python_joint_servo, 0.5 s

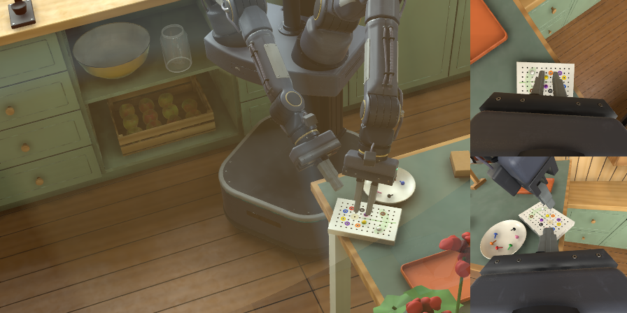R joints -52 89 -13 39 68 13 106, 549 444 840, 40 80 -46, 89 -45 0, 0. L joints 33 38 2 67 -8 41 -21, 592 530 848, 44 5 -90, 18 -98 4, 16. Torso joints 417. Camera 1577 965 2032, -57 -45 -68, -54 84 -10
right.servo_j([-0.900, 1.556, -0.230, 0.681, 1.195, 0.233, 1.851])
right.gripper.move(0.000)
left.servo_j([0.579, 0.662, 0.042, 1.172, -0.148, 0.715, -0.362])
left.gripper.move(0.016)
torso.move(0.417)

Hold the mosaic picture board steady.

right.servo_j([-0.898, 1.557, -0.225, 0.681, 1.196, 0.230, 1.844])
left.servo_j([0.576, 0.660, 0.040, 1.190, -0.169, 0.685, -0.391])
